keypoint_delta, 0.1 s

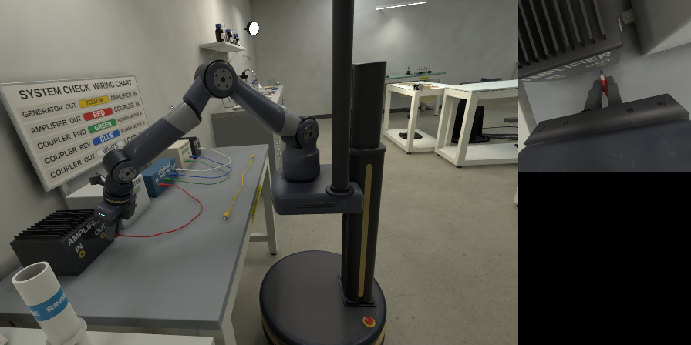R -462 390 601, -43 90 5, 12 0 99, 13. Base. Camera 444, -4 38 92, 99 10 0

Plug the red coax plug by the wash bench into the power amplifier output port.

R494501502502500514500500488 B500500500
